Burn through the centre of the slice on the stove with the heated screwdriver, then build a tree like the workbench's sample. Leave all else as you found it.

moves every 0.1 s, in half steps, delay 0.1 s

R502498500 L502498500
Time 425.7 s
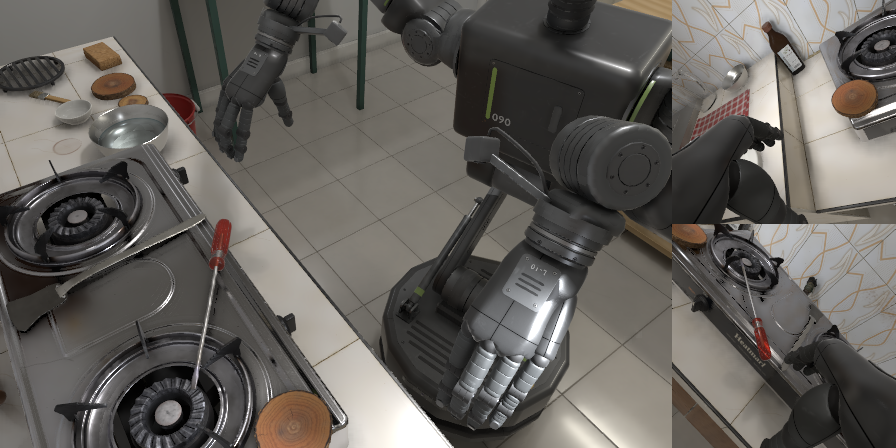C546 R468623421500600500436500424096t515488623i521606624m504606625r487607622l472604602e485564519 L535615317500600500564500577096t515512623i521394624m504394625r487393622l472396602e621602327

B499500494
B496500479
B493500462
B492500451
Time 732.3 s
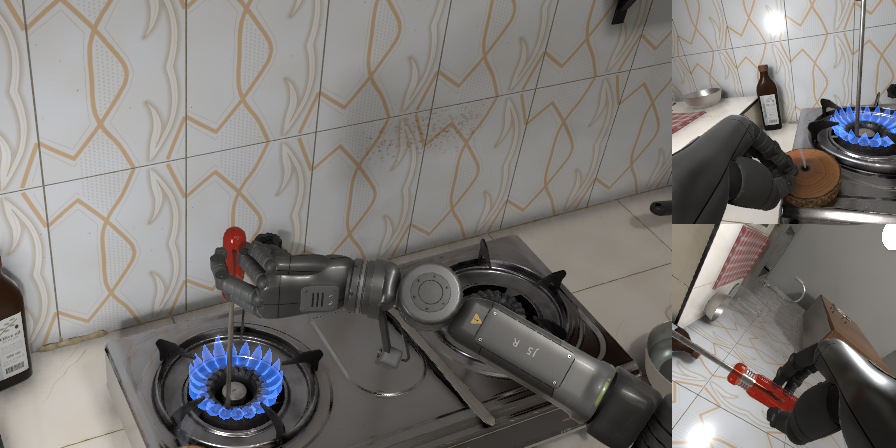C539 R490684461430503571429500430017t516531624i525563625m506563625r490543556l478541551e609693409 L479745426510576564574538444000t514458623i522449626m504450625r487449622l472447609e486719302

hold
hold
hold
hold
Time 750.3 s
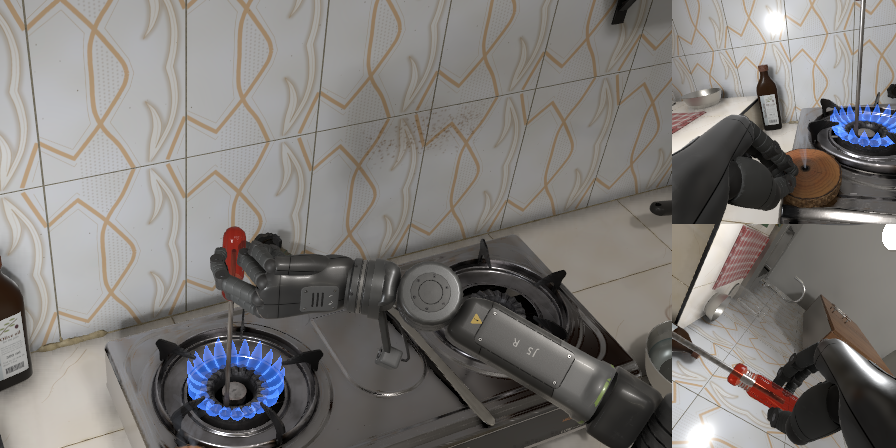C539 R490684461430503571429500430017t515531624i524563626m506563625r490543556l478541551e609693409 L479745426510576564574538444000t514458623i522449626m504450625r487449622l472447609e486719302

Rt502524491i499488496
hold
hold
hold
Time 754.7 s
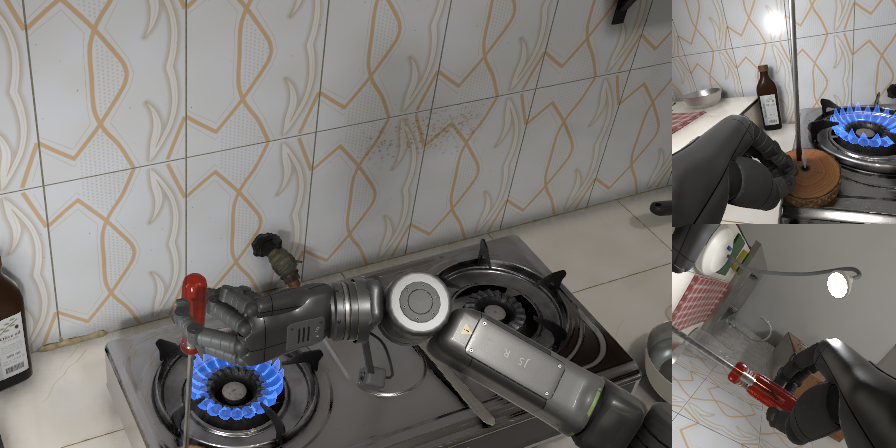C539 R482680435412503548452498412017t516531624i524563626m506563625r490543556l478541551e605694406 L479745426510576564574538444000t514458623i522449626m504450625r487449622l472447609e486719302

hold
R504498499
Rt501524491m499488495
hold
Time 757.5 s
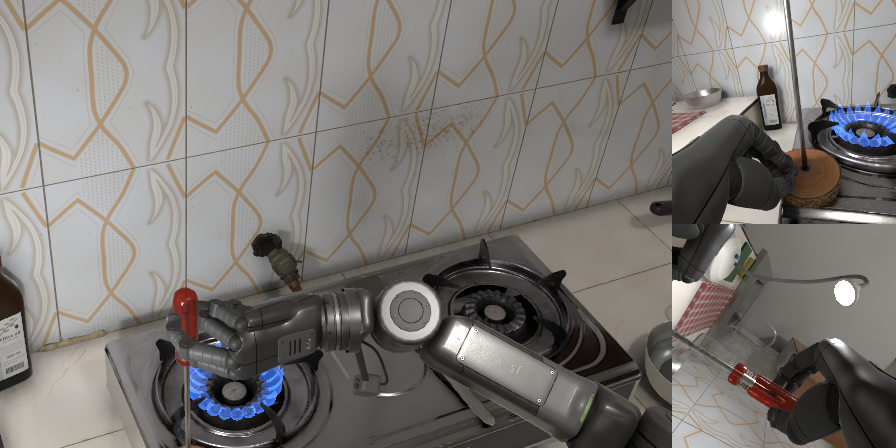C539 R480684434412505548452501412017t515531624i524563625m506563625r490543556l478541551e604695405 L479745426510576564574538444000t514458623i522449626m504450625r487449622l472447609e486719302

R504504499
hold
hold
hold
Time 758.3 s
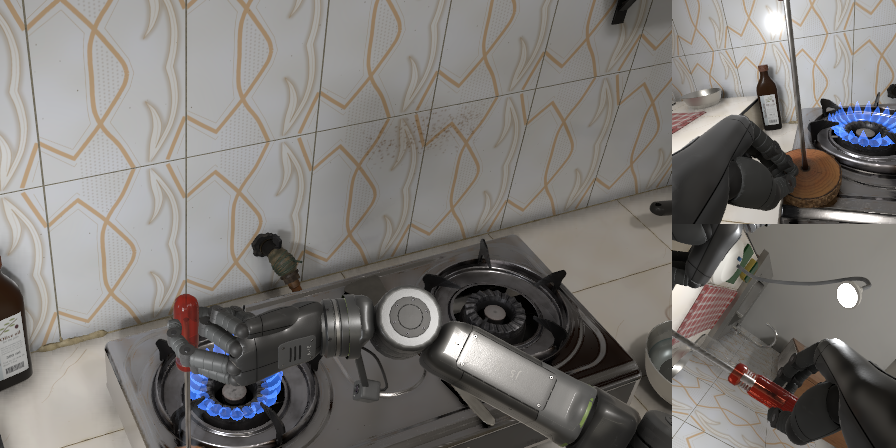C539 R480685434412505548452501412017t515531624i524563625m506563625r490543556l478541551e604696405 L479745426509576564574538444000t514458623i522449626m504450625r487449622l472447609e486719302

hold
hold
hold
hold
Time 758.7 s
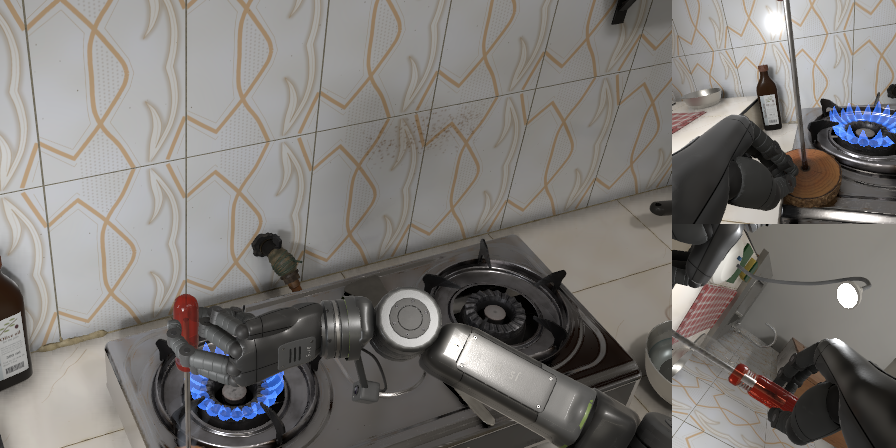C539 R480685434412504548452501412017t514531624i523563625m506563625r490543556l478541551e604697405 L480745425510576564574538444000t514458623i522449626m504450625r487449622l472447609e486719302

hold
hold
hold
hold
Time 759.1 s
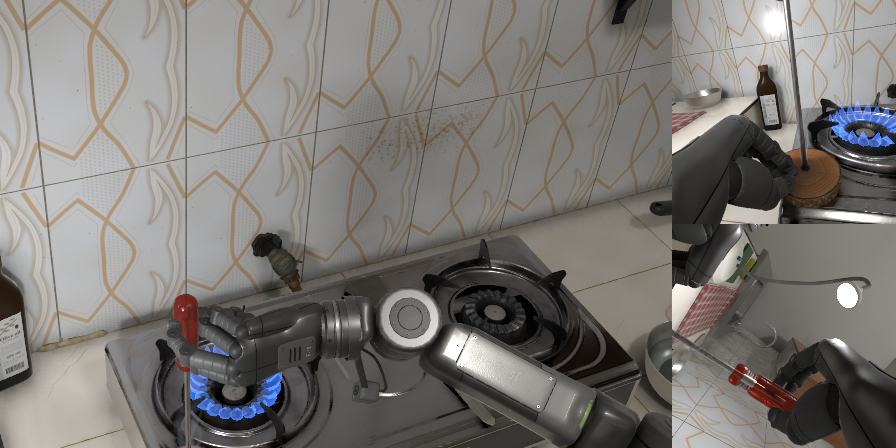C539 R480685434412504548452501412017t514531624i523563625m506563625r490543556l478541551e604697405 L479745425509576564574538444000t514458623i522449626m504450625r487449622l472447609e486719302

hold
hold
hold
hold
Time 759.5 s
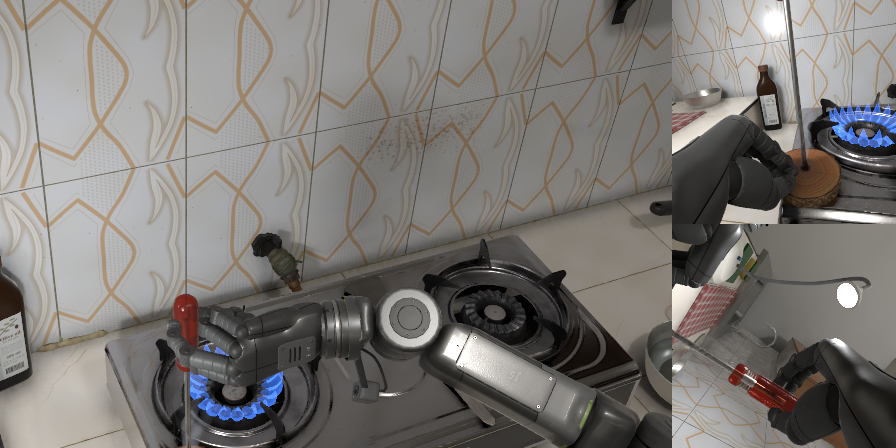C539 R480685434412504548452501412017t514531624i523563625m506563625r490543556l478541551e604697405 L479745425509576564574538444000t514458623i522449626m504450625r487449622l472447609e486719302

hold
R504506499
R504508499
hold
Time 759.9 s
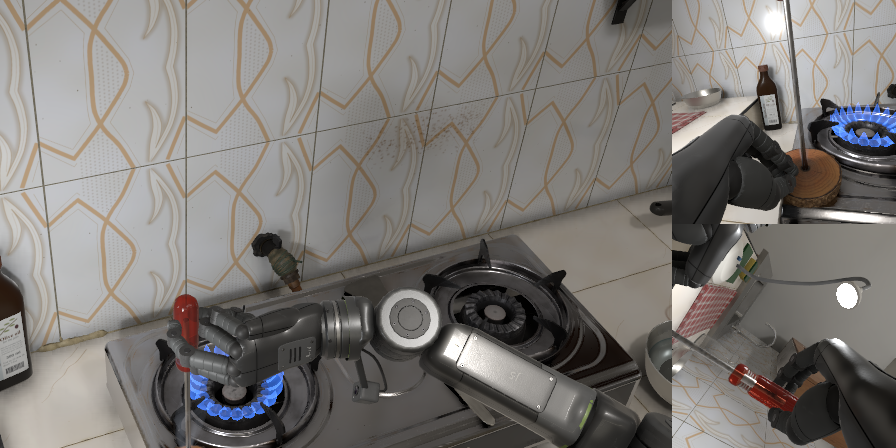C539 R480686434412504548452501412017t514531624i523563625m505563625r490543556l478541551e604697405 L479745425510576564574538444000t514458623i522449626m504450625r487449622l472447609e486719302

R502508500
hold
hold
hold
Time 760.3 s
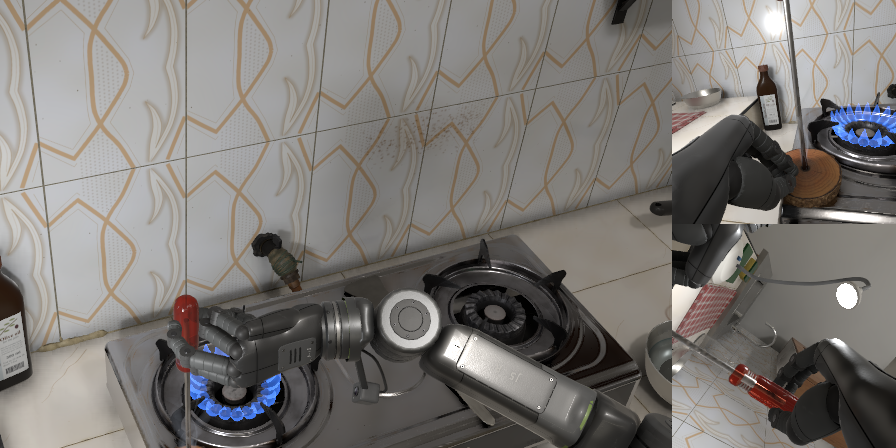C539 R480686433412504548452501412017t514531624i523563625m505563625r490543556l478541551e604697405 L480745425509576564574538444000t514458623i522449626m504450625r487449622l472447609e486719302

hold
hold
hold
hold
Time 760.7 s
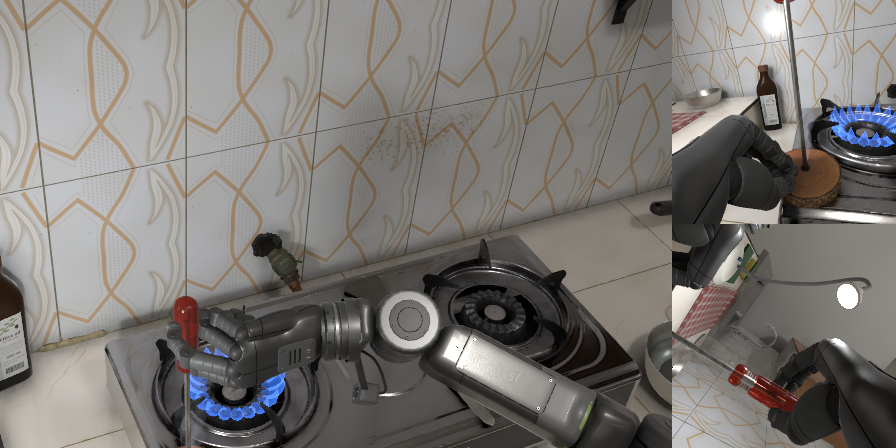C539 R480686434412504548452501412017t514531624i523563625m505563625r490543556l478541551e604697405 L479745426510576564574538444000t514458623i522449626m504450625r487449622l472447609e486719302

hold
hold
hold
hold
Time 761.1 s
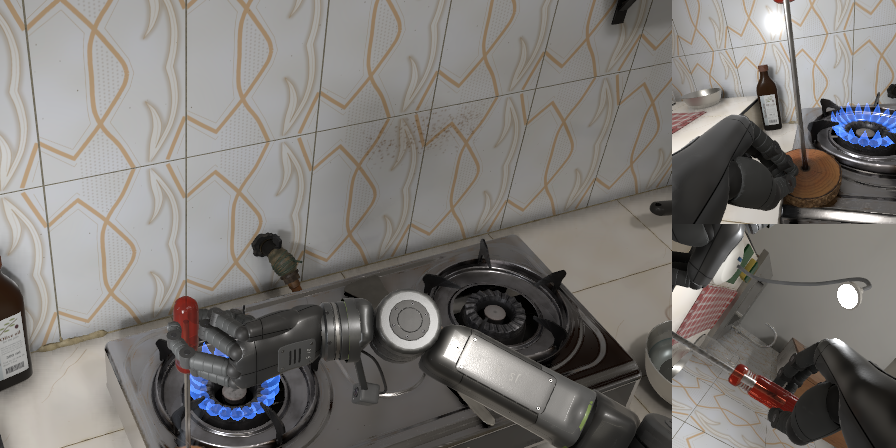C539 R480686433412504548452501412017t514531624i523563625m505563625r490543556l478541551e604697405 L479745426509576564574538444000t514458623i522449626m504450625r487449622l472447609e486719302

hold
hold
hold
hold
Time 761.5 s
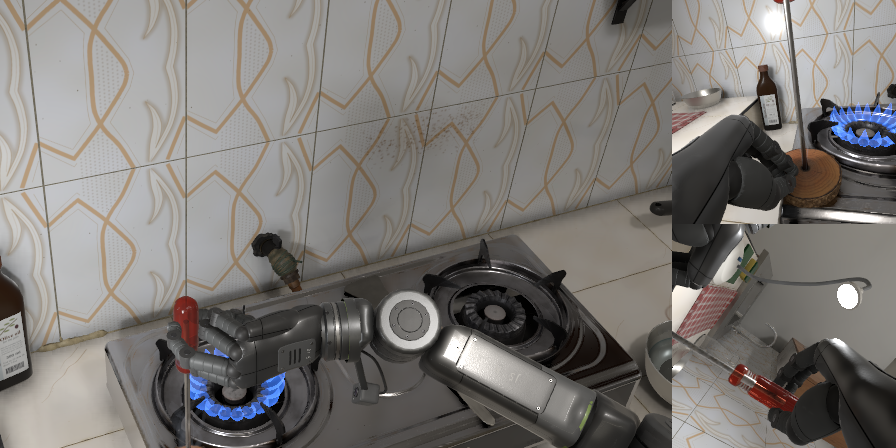C539 R480686433412504548452501412017t514531624i523563625m505563625r490543556l478541551e604697405 L479745426509576564574538444000t514458623i522449626m504450625r487449622l472447609e486719302

hold
hold
hold
Rt503524491i499487495
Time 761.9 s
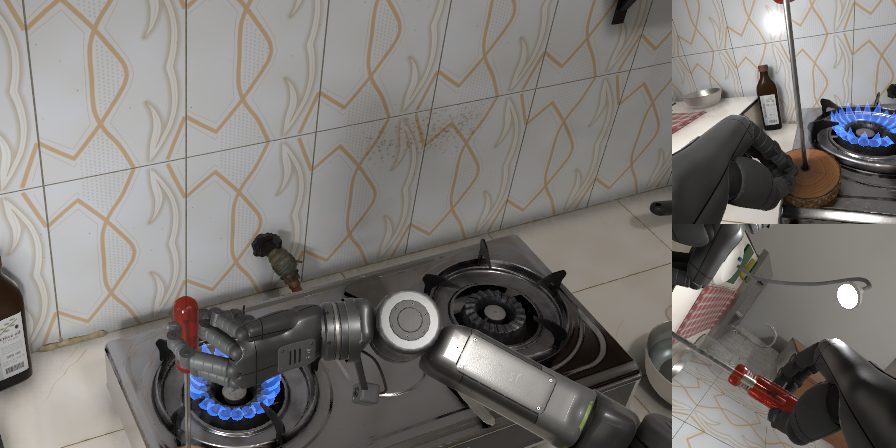C539 R480686434412504548452501412017t514531624i523563625m505563625r490543556l478541551e604697405 L479745426509576564574538444000t514458623i522449626m504450625r487449622l472447609e486719302

hold
hold
hold
hold
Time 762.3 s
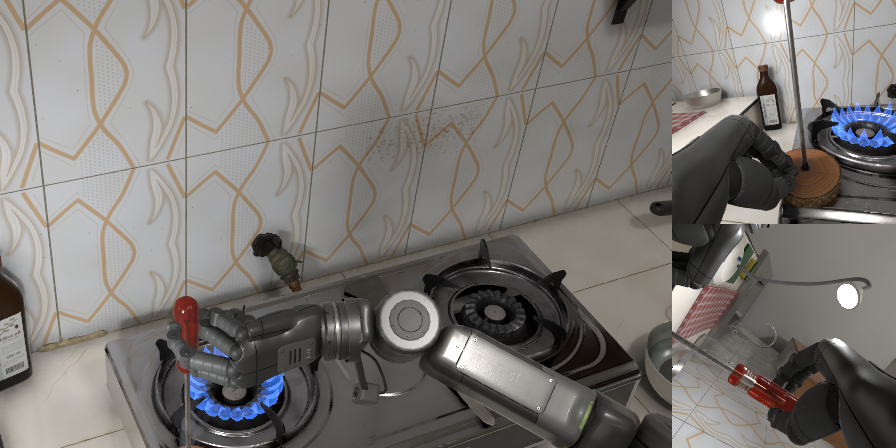C539 R480686434412504548452501412017t515531624i524563625m506563625r490543556l478541551e604697405 L479745425509576564574538444000t514458623i522449626m504450625r487449622l472447609e486719302

hold
hold
hold
hold
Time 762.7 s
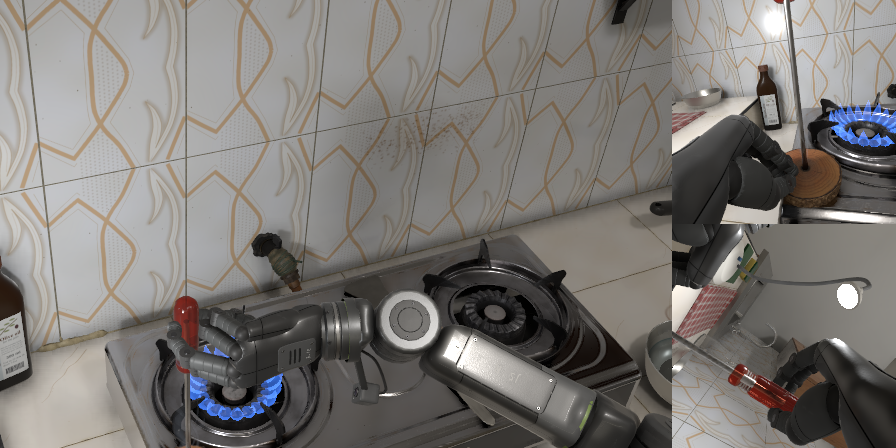C539 R480686434412504548452501412017t515531624i524563625m506563625r490543556l478541551e604697405 L479745426509576564574538444000t514458623i522449626m504450625r487449622l472447609e486719302

hold
hold
hold
hold
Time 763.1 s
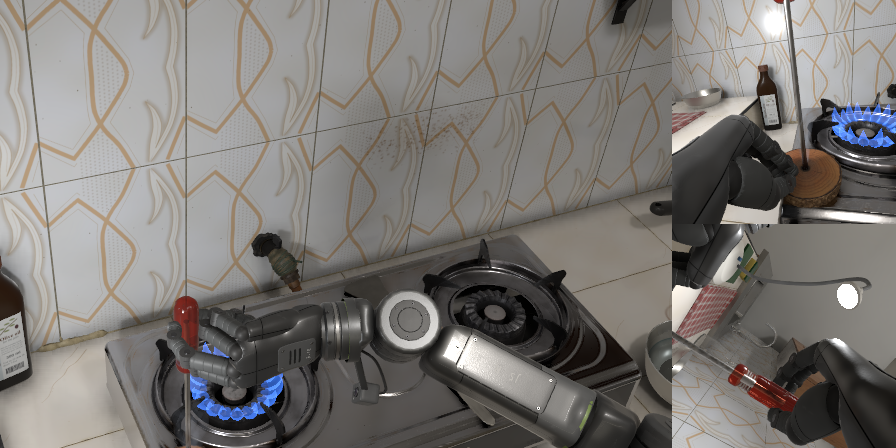C539 R480686434412504548452501412017t515531624i524563625m506563625r490543556l478541551e604697405 L479745426509576564574538444000t514458623i522449626m504450625r487449622l472447609e486719302

hold
hold
hold
hold
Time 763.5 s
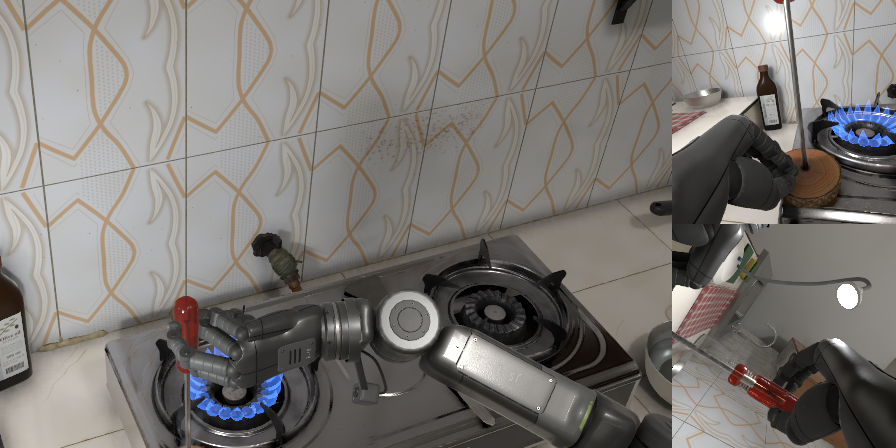C539 R480686434412504548452501412017t515531624i524563625m506563625r490543556l478541551e604697405 L479745426509576564574538444000t514458623i522449626m504450625r487449622l472447609e486719302

hold
hold
hold
hold
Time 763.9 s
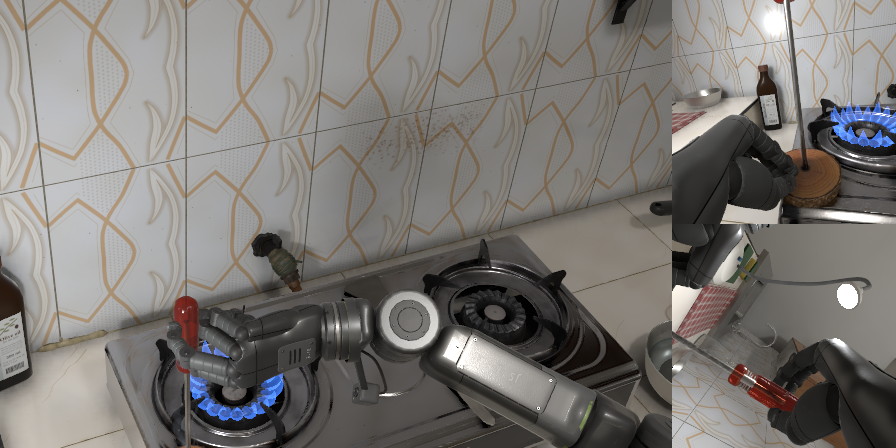C539 R480686434412504548452501412017t515531624i524563625m506563625r490543556l478541551e604697405 L479745426509576564574538444000t514458623i522449626m504450625r487449622l472447609e486719302

hold
hold
hold
hold
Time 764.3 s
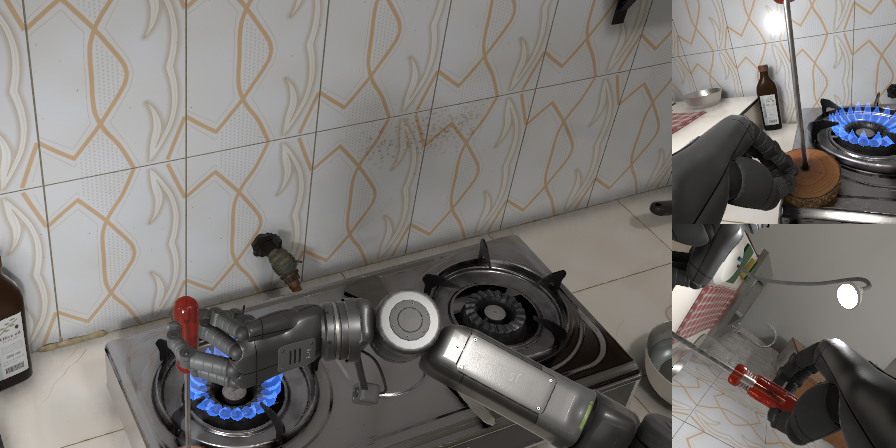C539 R480686434412504548452501412017t515531624i524563625m506563625r490543556l478541551e604697405 L479745426509576564574538444000t514458623i522449626m504450625r487449622l472447609e486719302

Rt504524491i498487496
hold
hold
hold
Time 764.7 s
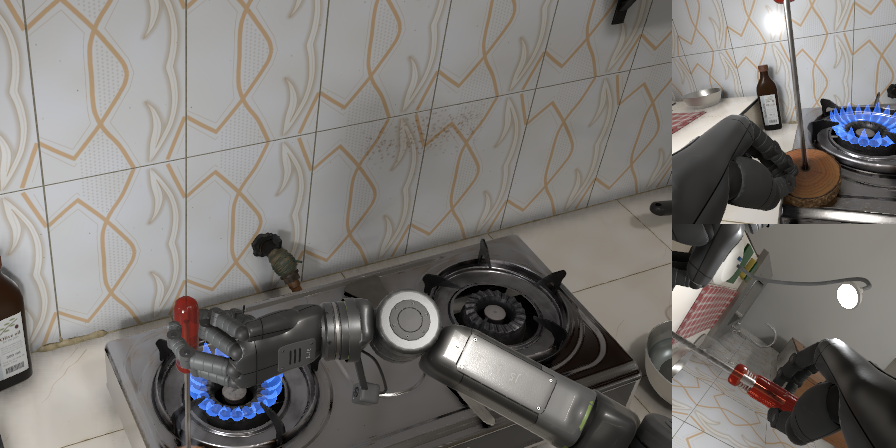C539 R480686434412504548452501412017t515531624i524563625m506563625r490543556l478541551e604697405 L479745425509576564574538444000t514458623i522449626m504450625r487449622l472447609e486719302

hold
hold
hold
hold
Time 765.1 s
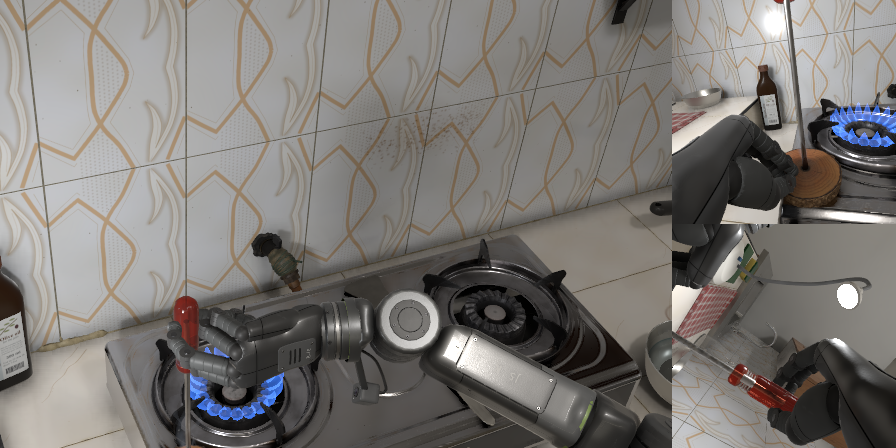C539 R480686434412504548452501412017t515531624i524563625m506563625r490543556l478541551e604697405 L479745425509576564574538444000t514458623i522449626m504450625r487449622l472447609e486719302

hold
hold
hold
hold
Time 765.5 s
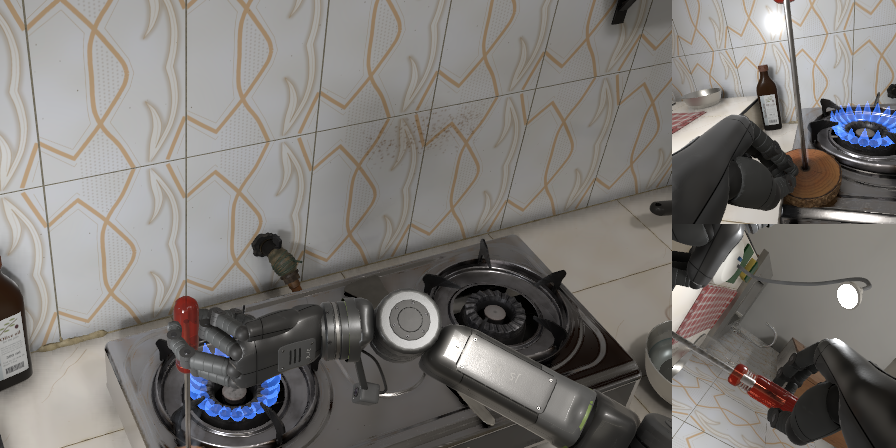C539 R480686434412504548452501412017t515531624i524563625m506563625r490543556l478541551e604697405 L479745425509576564574538444000t514458623i522449626m504450625r487449622l472447609e486719302

hold
hold
hold
hold
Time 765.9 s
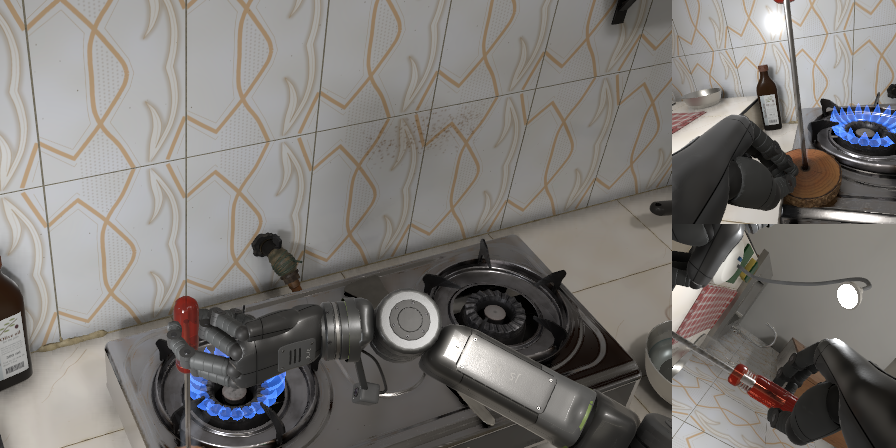C539 R480686434412504548452501412017t515531624i524563625m506563625r490543556l478541551e604697405 L479745425509576564574538444000t514458623i522449626m504450625r487449622l472447609e486719302

hold
hold
hold
hold
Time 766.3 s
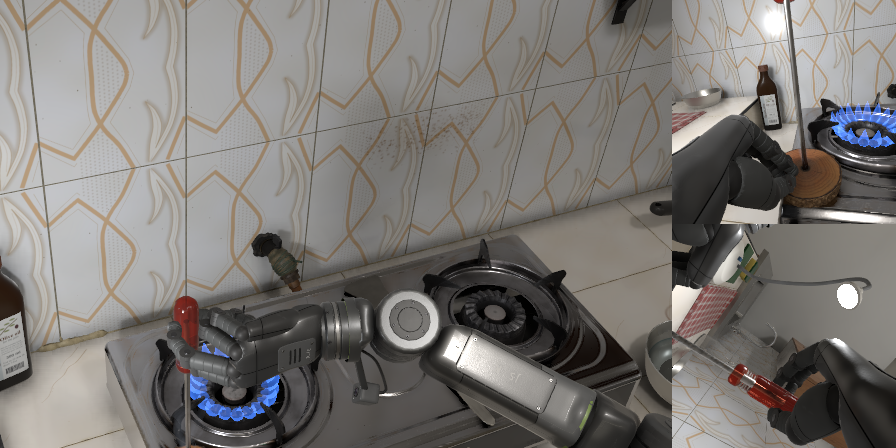C539 R480686434412504548452501412017t515531624i524563625m506563625r490543556l478541551e604697405 L479745425509576564574538444000t514458623i522449626m504450625r487449622l472447609e486719302

hold
hold
hold
hold
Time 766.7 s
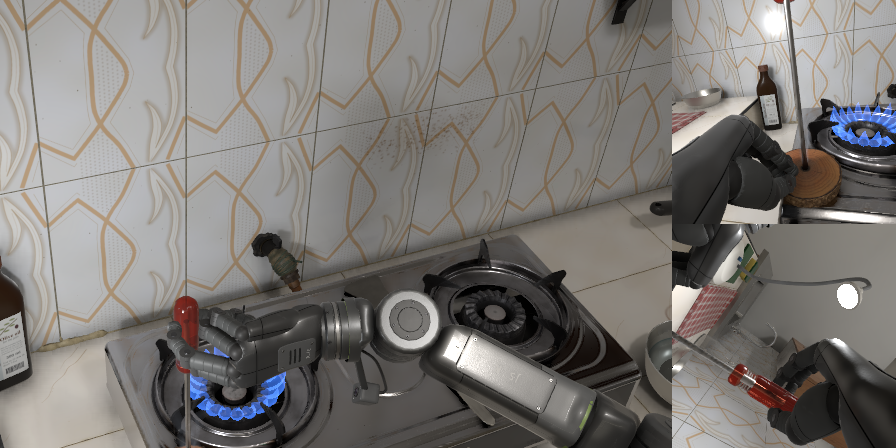C539 R480686434412504548452501412017t515531624i524563625m506563625r490543556l478541551e604697405 L479745425509576564574538444000t514458623i522449626m504450625r487449622l472447609e486719302

hold
hold
hold
hold
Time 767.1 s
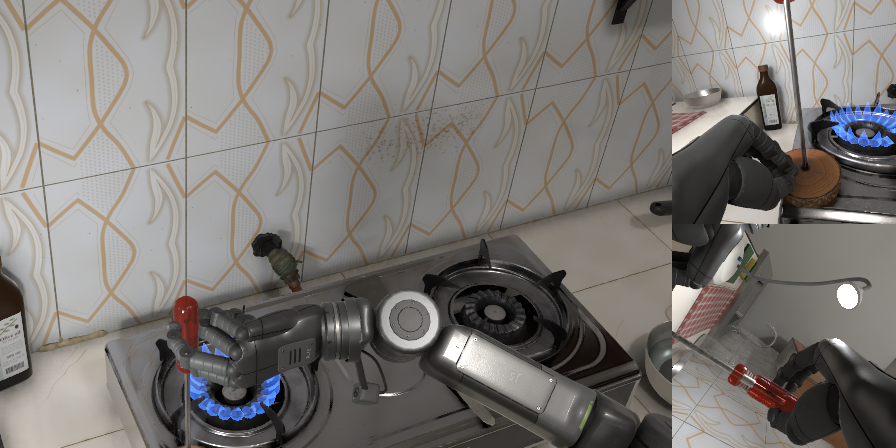C539 R480686434412504548452501412017t515531624i524563625m506563625r490543556l478541551e604697405 L479745425509576564574538444000t514458623i522449626m504450625r487449622l472447609e486719302

hold
R502500500
R502494500
R502488500
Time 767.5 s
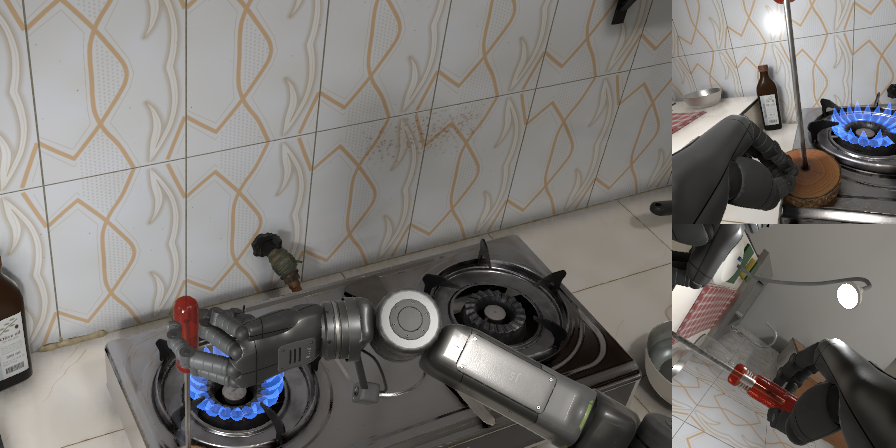C539 R480686434412505548452501412017t515531624i524563625m506563625r490543556l478541551e604697405 L479745426509576564574538444000t514458623i522449626m504450625r487449622l472447609e486719302

R504480499
R504478499
R504478501
R510476517500504500500
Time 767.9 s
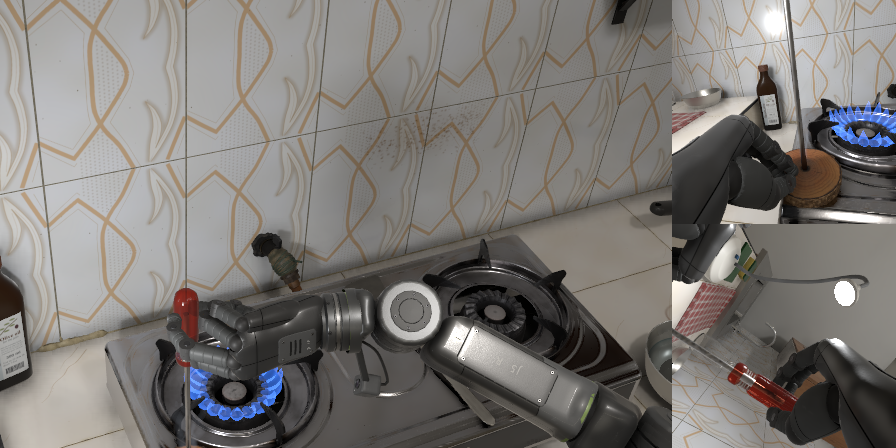C539 R480683434412505548452502412017t516531624i524563625m506563625r490543556l478541551e604695405 L479745426509576564574538444000t514458623i522449626m504450625r487449622l472447609e486719302

R517472536500510502500
R524478557500518502500
R529486571500524502500
R532494576500530502500
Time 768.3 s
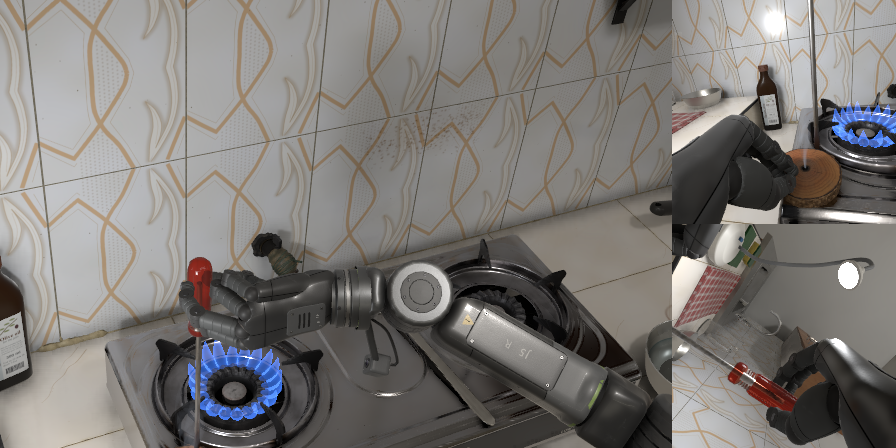C539 R484679443417504556444501417017t516531624i524563625m506563625r490543556l478541551e605692407 L479745426510576564574538444000t514458623i522449626m504450625r487449622l472447609e486719302

R530500575498530502500
R524510559500522500500
R518522544500516500500
R513528524
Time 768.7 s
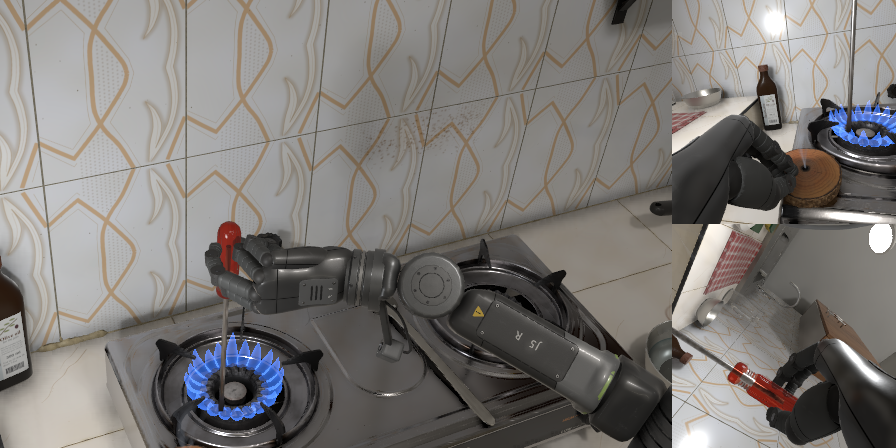C539 R489680458429504570430501428017t516531624i524563625m506563625r490543556l478541551e609690409 L479745426509576564574538444000t514458623i522449626m504450625r487449622l472447609e486719302

R508526513
R505514505
hold
Rt501524491i497486495m500488495
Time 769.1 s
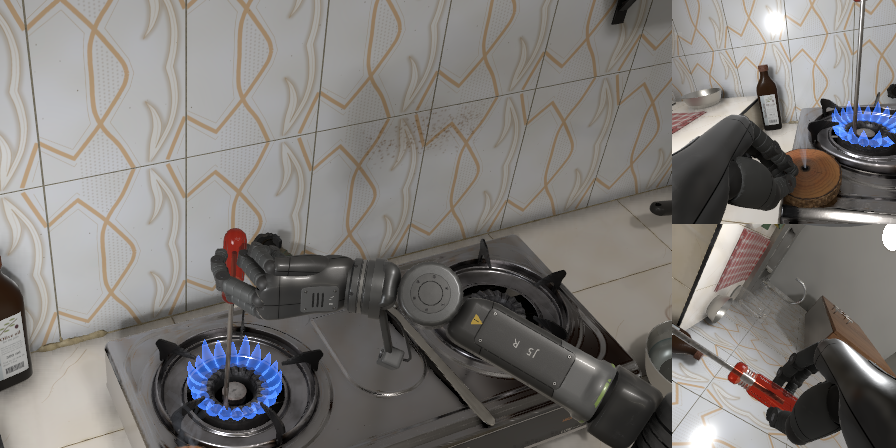C539 R490685461430504571429500430017t516531624i524563625m506563625r490543556l478541551e609693409 L479745426509576564574538444000t514458623i522449626m504450625r487449622l472447609e486719302

hold
hold
hold
hold
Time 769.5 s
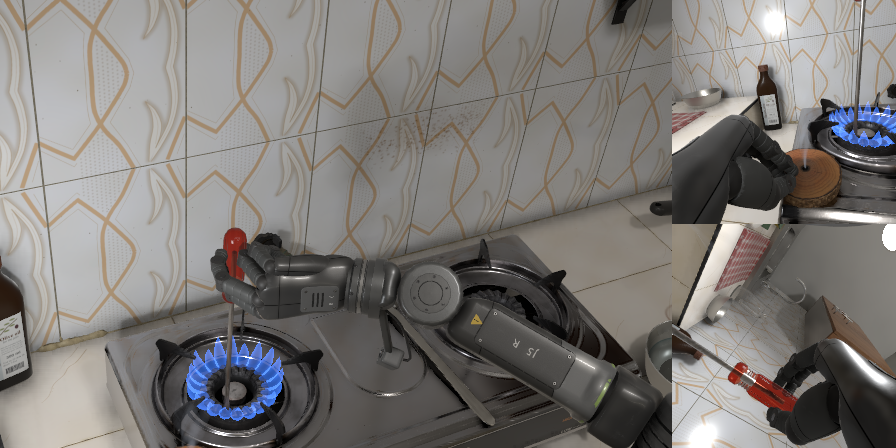C539 R490685461430504571429500430017t516531624i523563625m506563625r490543556l478541551e609693409 L479745426509576564574538444000t514458623i522449626m504450625r487449622l472447609e486719302

hold
hold
hold
hold
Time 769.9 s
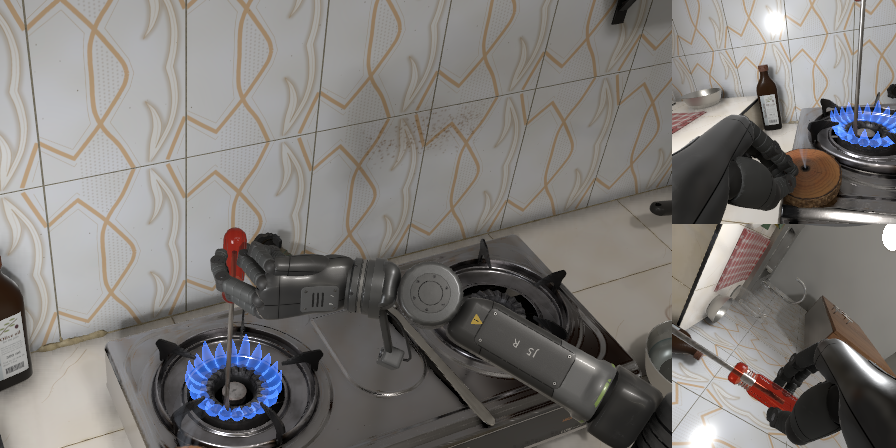C539 R490685461430504571429500430017t516531624i523563625m506563625r490543556l478541551e609693409 L479745426509576564574538444000t514458623i522449626m504450625r487449622l472447609e486719302

hold
hold
hold
hold
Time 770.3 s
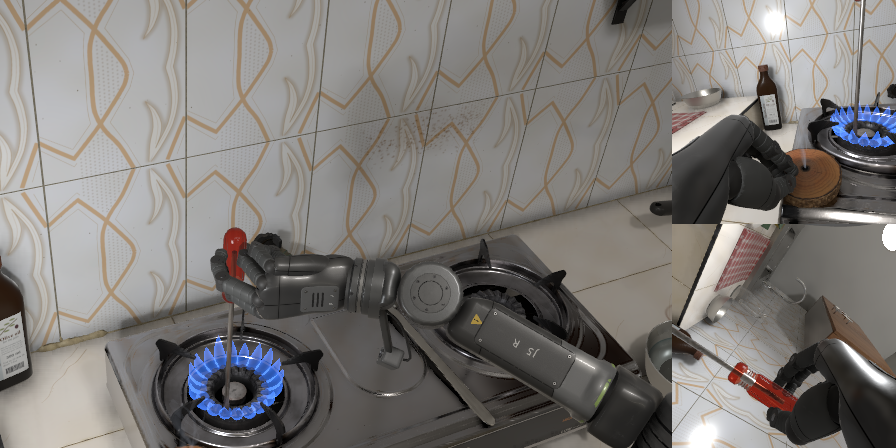C539 R490685461430504571429500430017t516531624i523563625m506563625r490543556l478541551e609693409 L479745426509576564574538444000t514458623i522449626m504450625r487449622l472447609e486719302

hold
hold
Rt500524491i498487496
hold
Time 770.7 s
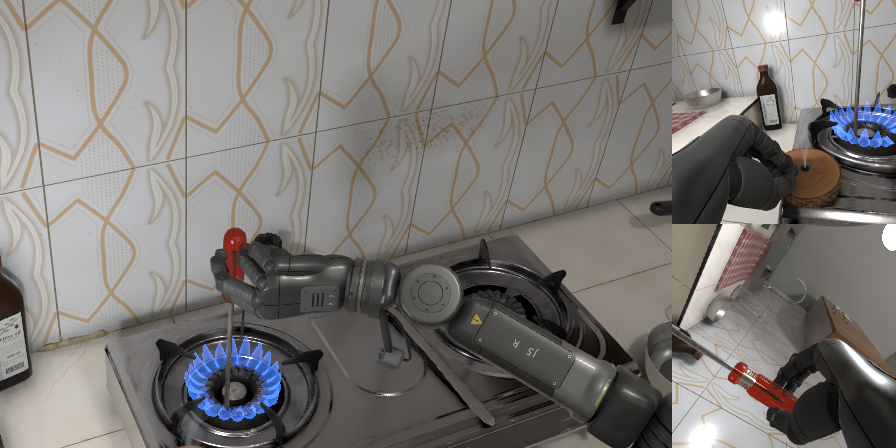C539 R490685461430504571429500430017t516531624i523563625m506563625r490543556l478541551e609693409 L479745426509576564574538444000t514458623i522449626m504450625r487449622l472447609e486719302

hold
hold
hold
hold
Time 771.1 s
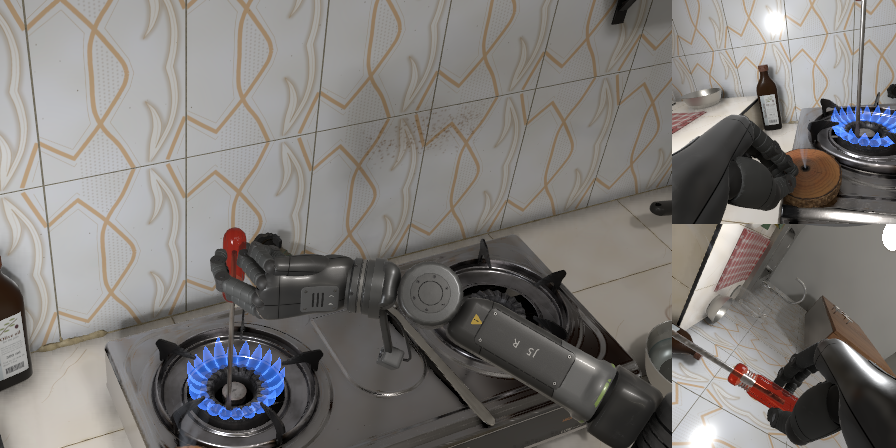C539 R490685461430504571429500430017t515531624i523563626m506563625r490543556l478541551e609693409 L479745426509576564574538444000t514458623i522449626m504450625r487449622l472447609e486719302

hold
hold
hold
hold
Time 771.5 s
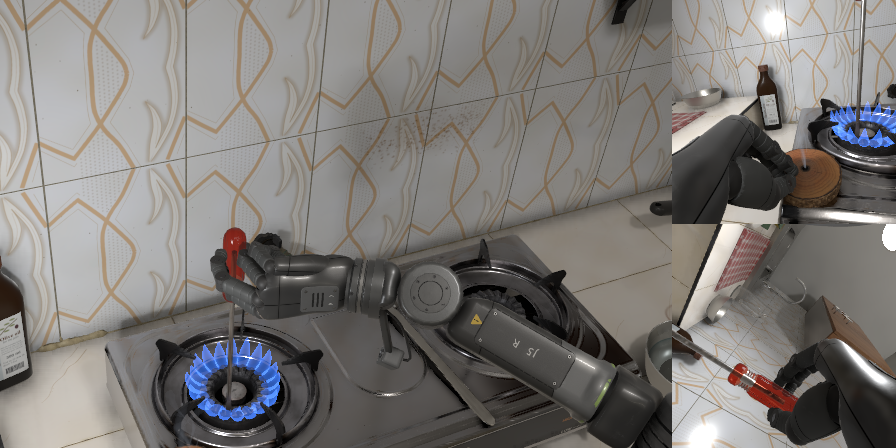C539 R490685461430504571429500430017t515531624i523563626m506563625r490543556l478541551e609693409 L479745426509576564574538444000t514458623i522449626m504450625r487449622l472447609e486719302

hold
hold
hold
hold
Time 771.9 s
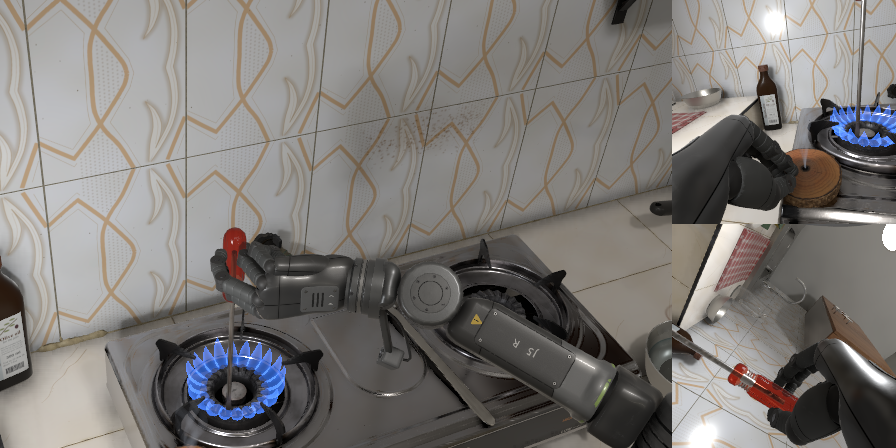C539 R490685461430504571429500430017t515531624i523563626m506563625r490543556l478541551e609693409 L479745426509576564574538444000t514458623i522449626m504450625r487449622l472447609e486719302

hold
hold
hold
hold
